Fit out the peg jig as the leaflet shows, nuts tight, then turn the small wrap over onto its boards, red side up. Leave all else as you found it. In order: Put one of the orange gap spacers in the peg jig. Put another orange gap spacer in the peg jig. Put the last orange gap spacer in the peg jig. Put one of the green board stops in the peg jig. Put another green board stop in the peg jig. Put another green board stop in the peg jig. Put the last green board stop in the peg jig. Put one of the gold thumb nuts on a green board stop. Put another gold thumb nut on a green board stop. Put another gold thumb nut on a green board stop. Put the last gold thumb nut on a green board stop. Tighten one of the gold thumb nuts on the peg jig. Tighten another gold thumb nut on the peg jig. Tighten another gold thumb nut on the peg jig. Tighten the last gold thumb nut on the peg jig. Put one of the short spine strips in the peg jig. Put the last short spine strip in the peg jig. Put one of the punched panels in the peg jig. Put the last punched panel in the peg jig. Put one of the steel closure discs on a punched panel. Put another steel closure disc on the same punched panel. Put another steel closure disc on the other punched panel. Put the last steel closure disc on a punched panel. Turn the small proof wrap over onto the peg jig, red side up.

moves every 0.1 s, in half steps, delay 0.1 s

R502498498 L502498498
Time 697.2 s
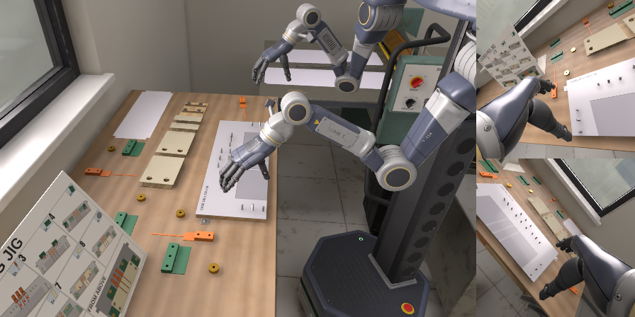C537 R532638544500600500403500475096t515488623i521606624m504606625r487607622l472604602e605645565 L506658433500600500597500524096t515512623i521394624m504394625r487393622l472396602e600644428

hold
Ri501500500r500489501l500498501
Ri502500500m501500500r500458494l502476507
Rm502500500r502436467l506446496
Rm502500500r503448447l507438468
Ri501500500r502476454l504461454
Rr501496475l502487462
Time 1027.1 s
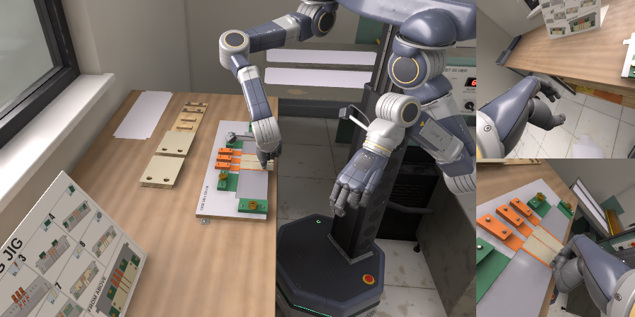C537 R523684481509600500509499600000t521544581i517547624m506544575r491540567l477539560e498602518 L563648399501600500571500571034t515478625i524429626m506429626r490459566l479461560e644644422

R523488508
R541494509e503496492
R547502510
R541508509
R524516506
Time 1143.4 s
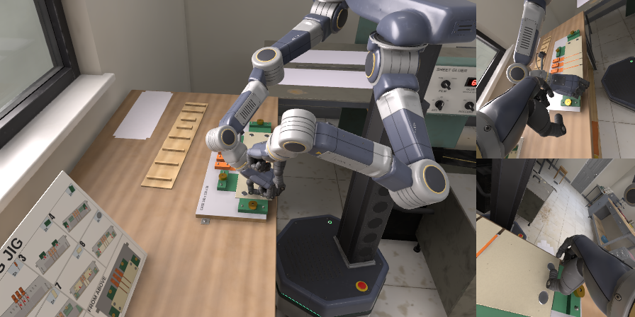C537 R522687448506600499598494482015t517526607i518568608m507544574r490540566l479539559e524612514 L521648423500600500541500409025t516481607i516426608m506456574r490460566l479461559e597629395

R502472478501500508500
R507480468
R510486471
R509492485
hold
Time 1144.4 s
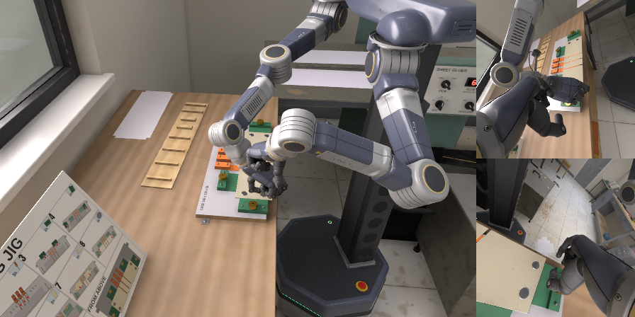C537 R522680442500600500598500482015t517526607i518568608m507544574r490540566l479539559e530608506 L521648423500600500541500409025t516481607i516426608m506456574r490460566l479461559e597629395

R473508516498524498500
R458512527498536494500e451504556
R451512530497546494500e442508573
R449512530497546494500e452514576
R456510526497542494500e467516563
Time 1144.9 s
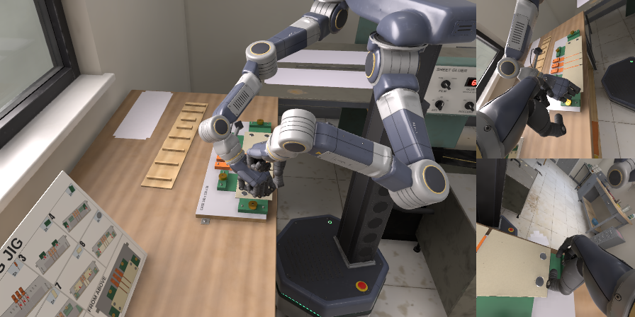C537 R512683446504600498588496453015t517526607i518568608m507544574r490540566l479539559e516610523 L521648423500600500541500409025t516481607i516426608m506456574r490460566l479461559e597629395

R474516518498528496500
R491520507498512500500
R500518504
R502512502
R506506500500500500500
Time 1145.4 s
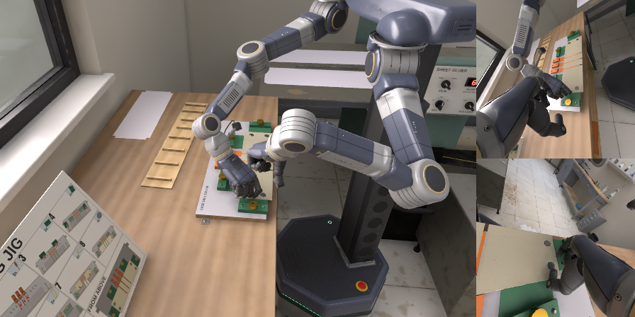C537 R507688449506600496579493439015t517526607i518568608m507544574r490540566l479539559e514614528 L521648423500600500541500409025t516481607i516426608m506456574r490460566l479461559e598629395

R508500501
R506498502
R502494504
R499482508502500504500
R499472510505500506500
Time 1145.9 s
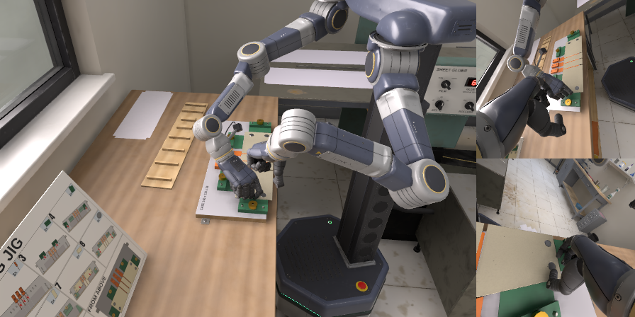C537 R507688449505600497579494439015t517526607i518568608m507544574r490540566l479539559e513613529 L521648423500600500541500409025t516481607i516426608m506456574r490460566l479461559e598629395

R494470496505500506500
R492472479503500506500
R490478471
R492486471
R497494484
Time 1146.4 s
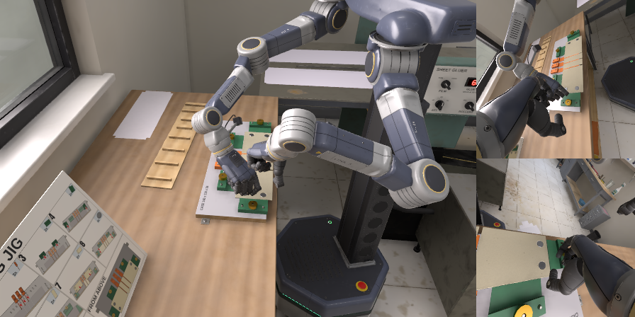C537 R504682445500600500579500438015t517526607i518568608m507544574r490540566l479539559e515609524 L521648423500600500541500409025t516481607i516426608m506456574r490460566l479461559e598629395

R500498496
hold
hold
hold
hold
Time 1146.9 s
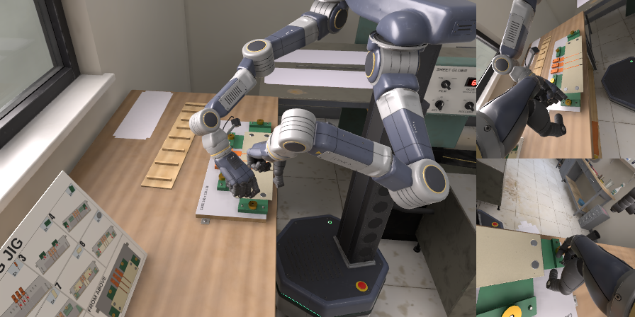C537 R504681443501600500579499438015t517526607i518568608m507544574r490540566l479539559e518609519 L521648423500600500541500409025t516481607i516426608m506456574r490460566l479461559e597629395

R504482504
R504464504
R502444504e481468516
R502426502e481458516
R502416502e483456515
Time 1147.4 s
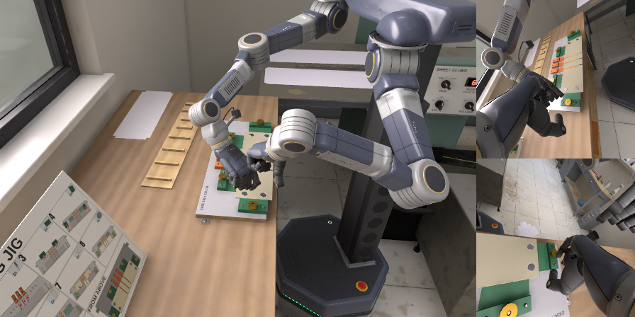C537 R504672443500600500579500438015t517526607i518568608m507544574r490540566l479539559e514605523 L521648423500600500541500409025t516481607i516426608m506456574r490460566l479461559e598629395

R504414502e485456511
R504418504
R502426504
R502444504
R504462500500500500500i499501500 Li500499500
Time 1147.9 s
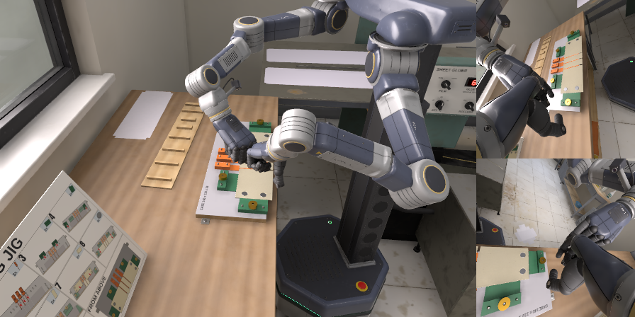C537 R503650443500600500579500438014t517526607i518567608m507544574r490540566l479539559e510593527 L521648423500600500541500409024t516481607i517427608m506456574r490460566l479461559e598629395

R506478498i499503500
Ri499504500
Ri499505500 L500502504498498498500i499498500
Ri499505500
Ri499505501 B500500501
Ri499505501 B500498510
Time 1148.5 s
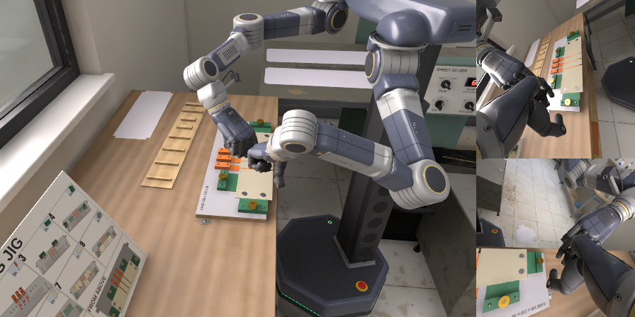C537 R503647443500600500578500438014t517526607i517567607m507544574r490540566l479539559e509591527 L521649423500600500541501409025t516481607i517426608m506456574r490460566l479461559e598630395

Li498498500 B499495527
B498491544
Li498497499 B498489554
L500496504 B498489558
B498489555
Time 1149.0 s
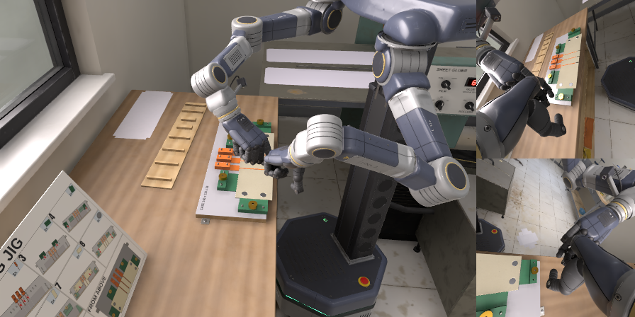C537 R512647435500600500585500448015t517526607i517569608m507544574r490540566l479539559e508591519 L533649417500600500551500414025t516481607i517426608m506456574r490460566l479461559e612630399

Ri499503500 B498491545
B499494529
B500498512
hold
Li498497500
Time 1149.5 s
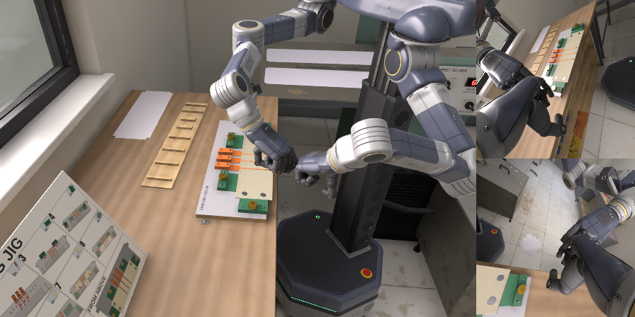C537 R524646427501600500592499460015t517526607i517569608m507544574r490540566l479539559e508591509 L548649412500600500563500422025t516481607i516426607m506456574r490460566l479461559e628630405

hold
hold
Ri499503499
hold
hold
